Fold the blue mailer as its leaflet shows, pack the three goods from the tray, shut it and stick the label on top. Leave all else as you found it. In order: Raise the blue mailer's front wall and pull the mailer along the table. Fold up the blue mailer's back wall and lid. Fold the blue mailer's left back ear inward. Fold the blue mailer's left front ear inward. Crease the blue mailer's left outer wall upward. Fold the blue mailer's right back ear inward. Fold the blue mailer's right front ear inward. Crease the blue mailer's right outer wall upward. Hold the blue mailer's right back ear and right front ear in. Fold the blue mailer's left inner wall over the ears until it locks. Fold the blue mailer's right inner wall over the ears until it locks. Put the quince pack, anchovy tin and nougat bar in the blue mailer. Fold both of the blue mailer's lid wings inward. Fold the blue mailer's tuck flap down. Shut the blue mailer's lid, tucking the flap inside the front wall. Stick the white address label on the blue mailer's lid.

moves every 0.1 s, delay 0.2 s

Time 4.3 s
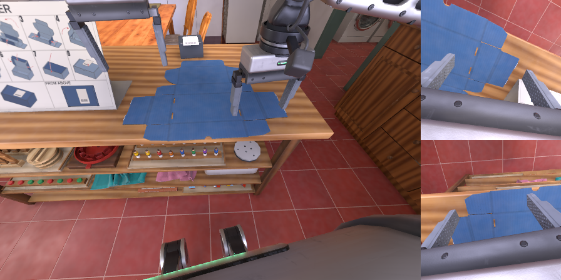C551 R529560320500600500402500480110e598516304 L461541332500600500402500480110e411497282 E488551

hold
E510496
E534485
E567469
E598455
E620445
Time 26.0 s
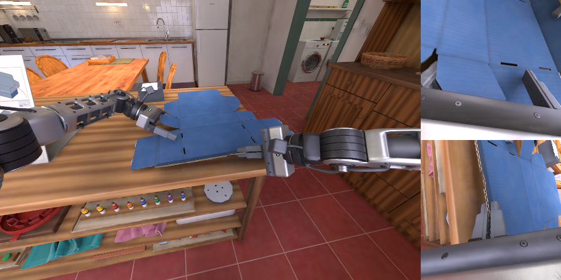C537 R521577332432554550485423562003e618524272 L471581368586551495501490401109e411541300 E500538

L502501498518503504500
L501499497520503504494
L501499496520504504500
L502500495520504503492e483495489
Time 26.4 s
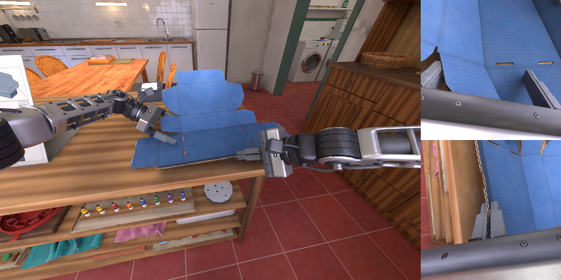C537 R521578332433556549485425564003e618524273 L471581367583555503498510400109e404539296 E500538

L502500494520505503500
L502501493520506503493
L502503492520507503500
L502503491519507503493
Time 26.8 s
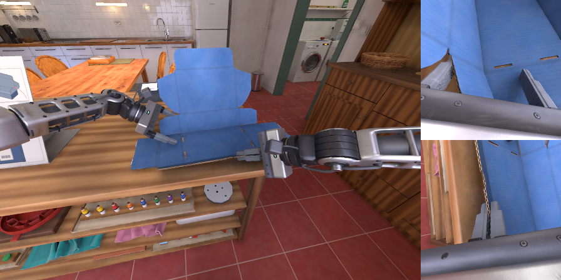C537 R521579332433556549484425564003e618524273 L472579365582556514492534406090e398538292 E500538

L501505490517508504500
L501506491516509504492
L501508490516510505500
L501509492515510505491
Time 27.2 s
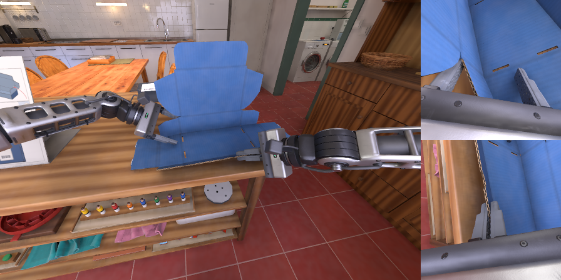C537 R521579332433556549485425564003e618524273 L473577362582554519483555418075e394538288 E500538

L501511491514512506500
L500513492513511507500
L499514494508508506490
L499513497504505504492
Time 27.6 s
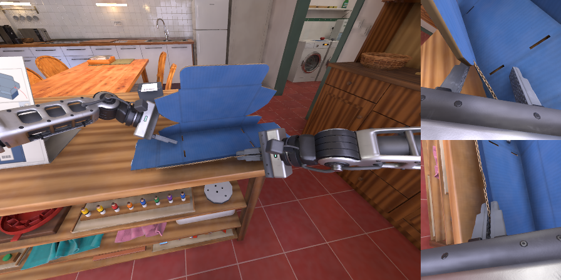C537 R521578332432555549486425564003e618524273 L474577359581555520470569434063e392539287 E500538

hold
hold
L498508500499500501531
L497507503494496500500
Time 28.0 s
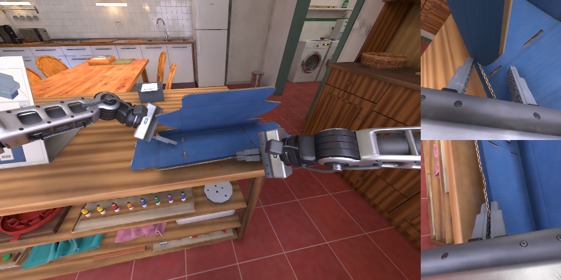C537 R521579332432556548484425564003e618524273 L474578358580557518464571439054e392539287 E500538

L493516501487493500500
L492515503485491499500
R499502500498499499500 L491514503484491499500
R498502501494499497500 L491512503486492499500
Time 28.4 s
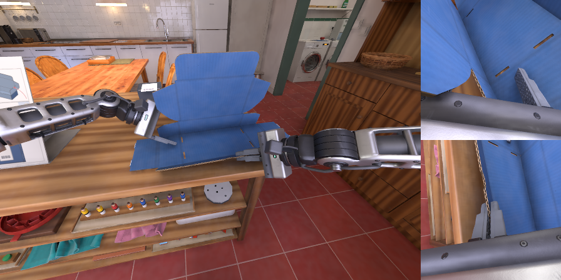C537 R521579332432555548484425564003e617524273 L474576361581555520473566430083e393538288 E500538

R497502503489500496500 L491511503489493500500e501496502
R498502505487500495500 L491510503490493500500
R500502506487501495500 L491509504490493500500
R500503506486501494500 L491508504489493499500
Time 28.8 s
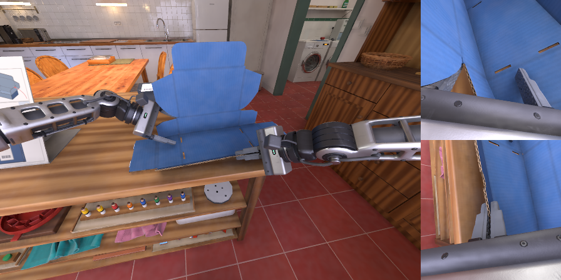C537 R520578332433561542482431570003e612512277 L472577363581555519484552416085e394537289 E500538

R500503506484501494500 L490507504489492499500
R500503506482501493500 L489506504488490499500
R500503506481501493500 L487505504487490498500
R500503505481501493500 L487503504486490497500
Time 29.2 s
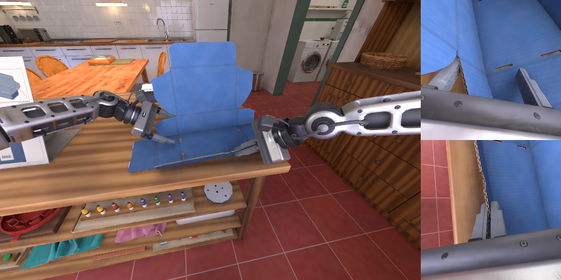C537 R519577334436571529478447582003e609513280 L469578364581555519496538408085e394537289 E500538

R500503505481501493500 L489501503486490497500
R500503505481501493500 L490500502487490497500
R500503503485501495500 L490500501487490497500
L490500500486490497500
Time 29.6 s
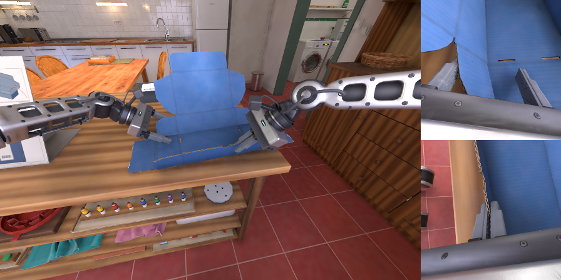C537 R519575337441581509475472593003e603513287 L464579365581556520512518402085e393536288 E500538

R501504499497501498500 L492500500489492497500
hold
L499501500499499500500
hold
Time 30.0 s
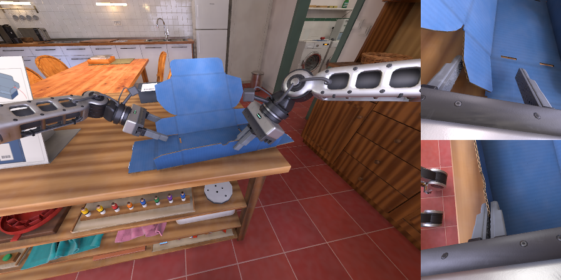C537 R519575337443582502475481595003e601513288 L461579365580556521525500403085e392536287 E500538

hold
R500505502491500497500 L503491485500500502500
R500506505485500495500e478501516 L507482471499500504500e485478482
R499507506483501494500 L512482470499500505500
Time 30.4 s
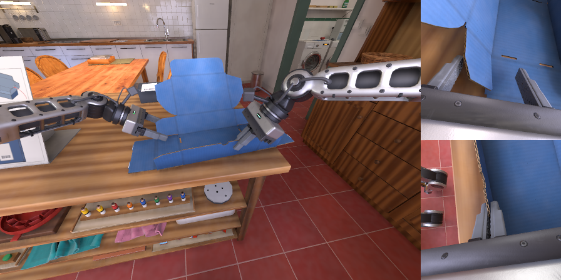C537 R519575337444583501475482595003e599513289 L461579364580556521526500403085e391534285 E500538

R499508506483501495500 L518488474498500506500
R499508506483501495500 L524492481498500505500
R498509506483501495500 L529496488499500505500
R498509507483501495500 L533502496499501505500
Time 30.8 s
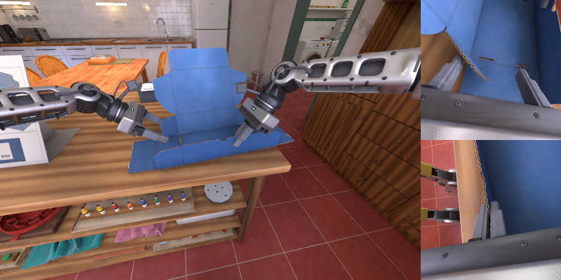C537 R518574340449584480474507596003e589514297 L467571352575563520526500404086e388525281 E500538

R498509507483501495500 L534505504498501505500
R498508507484501495500 L529509513498500504500
R498507506485501496500 L524512520499500504500
R498506504491501497500 L517517524499500505500
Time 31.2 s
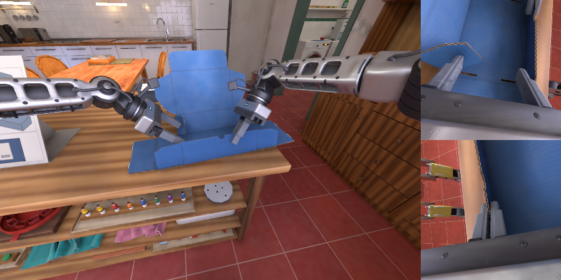C537 R517575343455579459475533591003e574521304 L481572351570569519526500403086e397520289 E500538

R499505501498500499500 L512519524499500505500
R500505498507500502500 L506513514499500503500
R501505495513500503500 L502505505
R501505494516500504500e533482487
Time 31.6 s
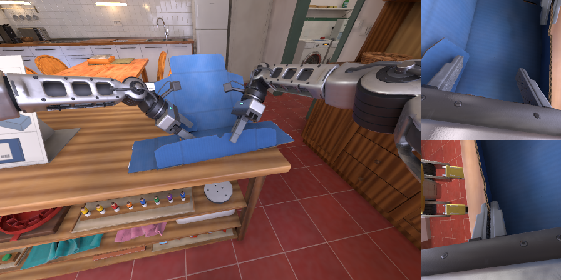C537 R517575344457576452476542588003e572522305 L487578361565573518526500404085e407522297 E500538

R501506494516500504500 L497500499
R501507493516500504500 L484495487501500501500e485489488
R501507493516500504500 L469490475502500503500
R501507493516500504500 L461489469502500503500
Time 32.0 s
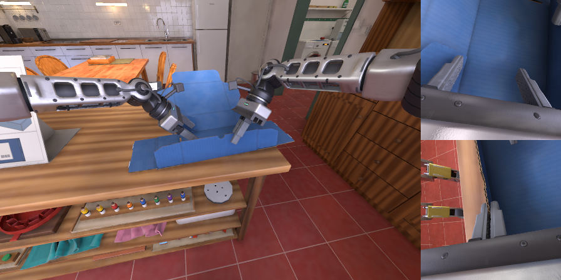C537 R518574342451582471475519595003e585515299 L486579360565574518526500403085e404521295 E500538

R501507494515500504500 L460493467501500503500
R501506494515500504500 L463496465501500503500
R501506495514500503500 L467497462501500503460
R501505496508500502500 L472498458501500503460
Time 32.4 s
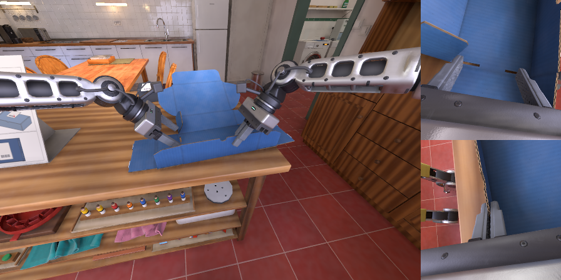C537 R518574339446584491474493596003e597512291 L470575346562576521526505404085e389516280 E500538

L479500454501500504460e473511459
L493503453502500504460e480513466
L508504457502500505472e488511479
L525505477502500505500e505496508
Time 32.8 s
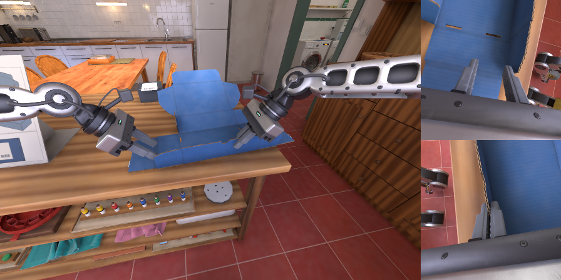C537 R519575338444583501475482595003e600512289 L460574327558578523527508404013e377520263 E500538

L534506502502500504500
L521501522501501503500
L502496533
L500494537499500499500
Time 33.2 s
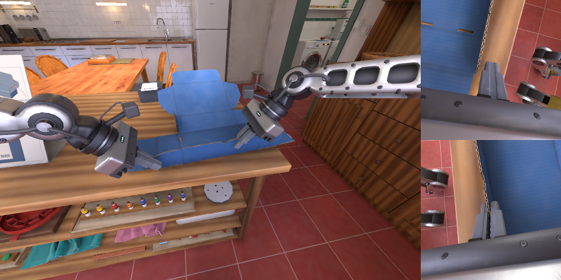C537 R518574338444583501475482595003e599512289 L470576321553581526526514404000e382516270 E500538

L508495535498500499500
L518496529495500499500
L526498522492499498500
L533500512490499497500e527496527
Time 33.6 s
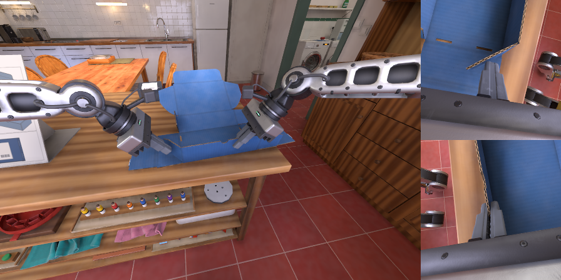C537 R518574338444583501476482595003e600512289 L472574336553582523525511404000e390516280 E500538

L536501501490500497500e526497523
L534503491493500498500e520497516
L528504484496500498500e513496509
L516503487498500499500
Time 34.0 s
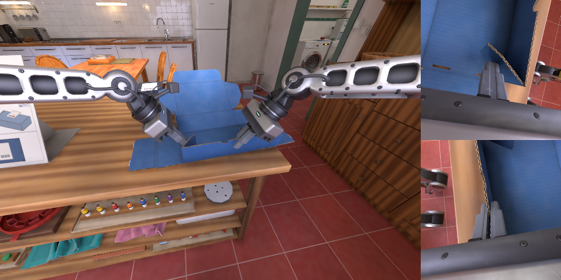C537 R518574338444583501475482595003e600512289 L487574339556582511526496403000e401515290 E500538

L505502495
hold
L499501501
L485499510503500500500
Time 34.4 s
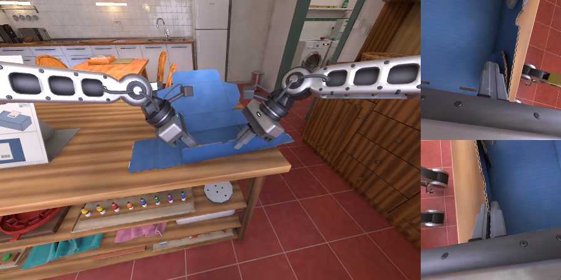C537 R519575338444583500474482595003e600512289 L492575335556582509526493404000e402514291 E500538

L468497518506500501500
L457497510510500502500
L458499496511500503500
L474499494508500503500
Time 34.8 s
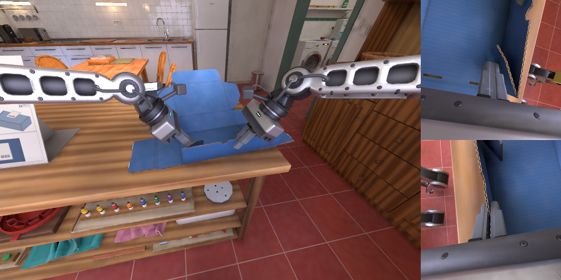C537 R519575338444583500474482595003e600512289 L483574340556582515526500403000e395515286 E500538

L491501498
hold
hold
hold
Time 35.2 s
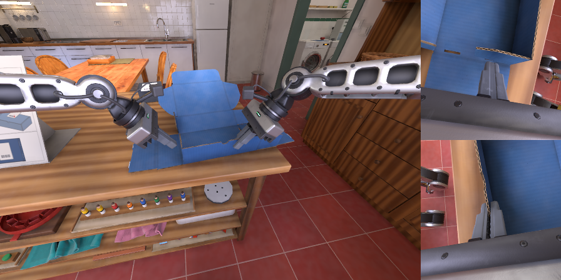C537 R519575338444583500474482595003e600512289 L474574338553582523526510404000e390516280 E500538

hold
hold
L500501501
hold
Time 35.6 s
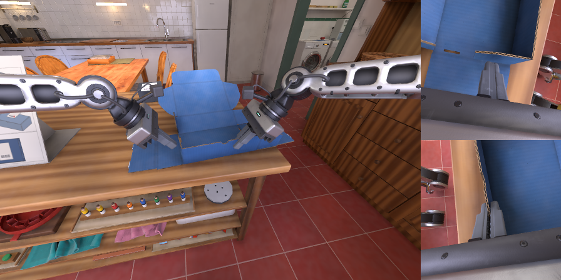C537 R519575338444583500474482595003e600512289 L474574338553582522526510404000e390516281 E500538

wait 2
L483493500506501502500
R499504500500501500500 L467486498513503505500
R495504498500504500500 L461488494515504506500e475503464
R490503495500507500500 L465494491515504506500
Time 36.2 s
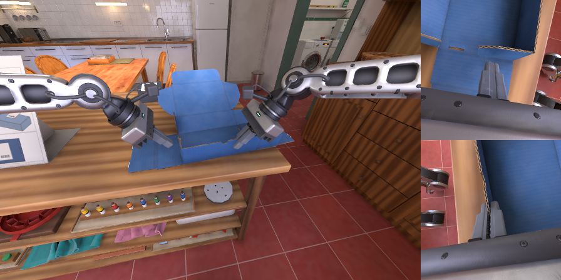C537 R519575338443582501475482595003e600512289 L467571337551581529523519405000e385516275 E500538

R487502493500509500500 L471498489515504506500
R487501493500510500500 L477502487515504506500
R488500493500509500500e492483498 L485507486515503506500
R489499493500509501500 L493511487515503506500
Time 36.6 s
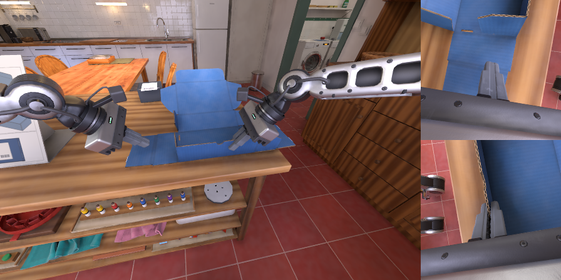C537 R514574336444583509486480597003e598508288 L454569333546577544515543411000e376521259 E500538

R489498494501509501500 L502515490515503506500
R489496494501508501500e493488498 L509518494515504506500
R493490496e499495497 L514520501515504506500e503509512
R498484498501501500500e504497495 L517519507514503506500
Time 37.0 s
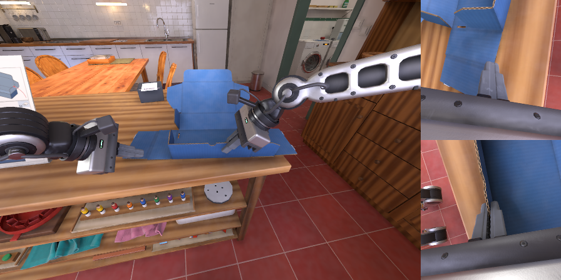C537 R509574333446582518499479598003e594501287 L454576328542569559506563422000e373527253 E500538

R500480500e505496494 L513512506509502504500
R500480499501500501500 L505503504504501501500
R500480499502500501500 L500500510
R500482499 L499500518
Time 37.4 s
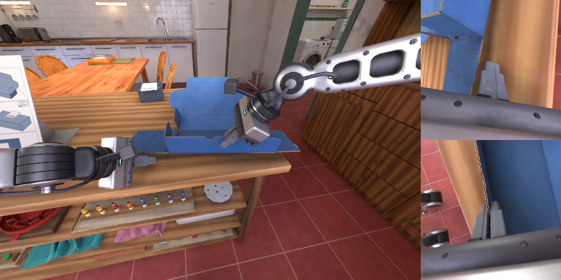C537 R509566332446582519500477597003e596499284 L459581330541563567500573432000e375529260 E500538

R500488500 L500500522
R500497500 L500500520
R500510501 L500500512
R500521501499500500500
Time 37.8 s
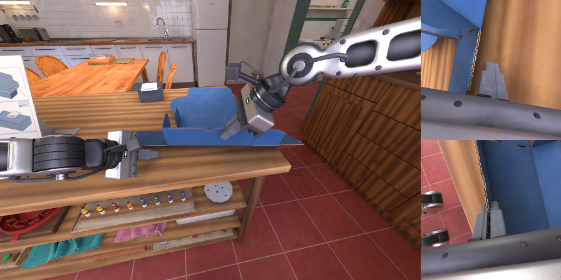C537 R509561332446582520500476597003e596497282 L459581338541562567500573432000e377527265 E500538

R500526500 L500500501
R500526500498499499500
R501528499497499498500
R501527499 L500497500
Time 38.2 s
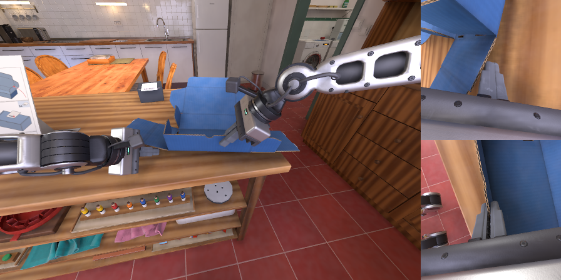C537 R508570333444580520502477597003e596501285 L459581339541563567500573431000e378527266 E500538

R501518498 L503493501500500500500
R501512497 L507488501499501499500
L510487502498501499500
L510487503497501499500
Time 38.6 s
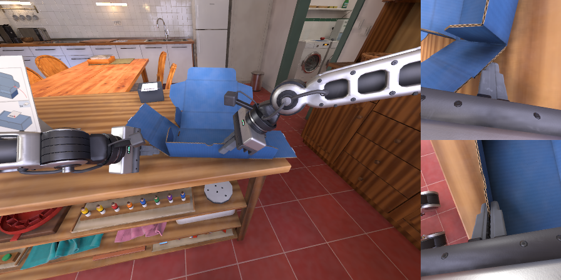C537 R508575334445581521502477597003e595502287 L460579340541563566500572431000e378526267 E500538

L510487503497501499500
L510487503496502498500e505486505
Re499503502 L510488503495502498500
L509490502496501498500
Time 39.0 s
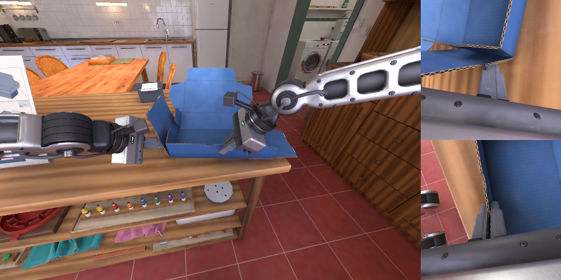C537 R508575333445581520501477597003e595502287 L464573341544565562500569427000e381521270 E500538

L506495502497501499500
L501500500
L493505496496501499500
R501508498497499499500 L487507490492501499500
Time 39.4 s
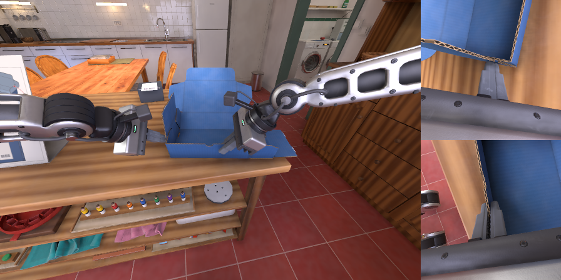C537 R508575333445581520501477597003e594501287 L467570341546567558500566424000e382518271 E500538

R501506499495499499500 L489500477488501499500
R501504500494499499500 L495491466485500499535
L509478472483500498500e501487496
R501504499 L523470486483501497500e514476514
